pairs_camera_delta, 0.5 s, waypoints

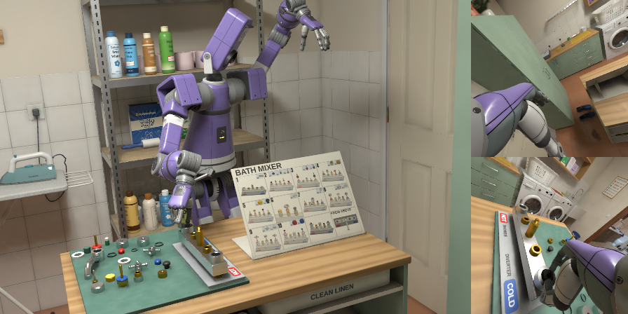R -167 231 1676, 7 97 24, -35 24 -91, 10, tips 18 29 107, 18 63 108, 6 45 66, -10 42 58. L 323 -457 2118, 6 97 24, -63 -15 76, 96, tips 15 12 123, 21 -106 124, 4 -106 125, -13 -107 122. Base. Camera 704, -7 -97 -24

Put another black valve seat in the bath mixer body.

R: position x=-2 y=-12 z=-3 rotation rx=+0.2 ry=+0.5 rz=+0.0 grip=+9 thumb thumb_x=+0 thumb_y=-5 thumb_z=+0 index index_x=-1 index_y=+8 index_z=+0 middle middle_x=+0 middle_y=-1 middle_z=+4 ring ring_x=+0 ring_y=-1 ring_z=+4 | L: position x=+0 y=+0 z=+0 | base forward=+0 left=+0 turn_left=+0.0
